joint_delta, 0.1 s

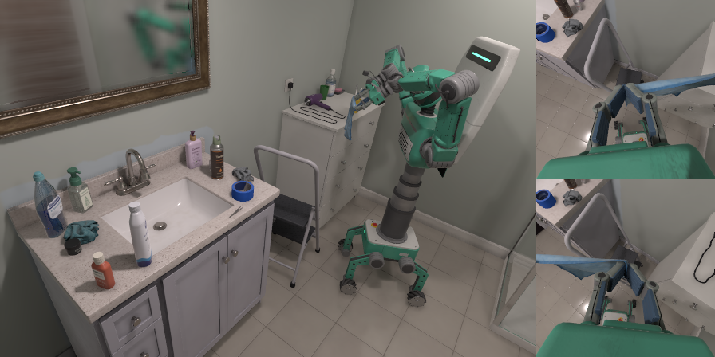R joints 154 28 75 122 101 71 99, 402 -87 1218, 70 10 -70, -4 -98 -17, 3. L joints 170 21 58 122 -68 -54 94, 403 79 1220, 70 -10 -70, 3 -98 18, 2. Torso joints 257. Base. Camera 635 1697 1742, 10 -84 -53, -98 -16 7

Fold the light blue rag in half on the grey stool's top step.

R500508499505499499498497 L499494503496502499501499
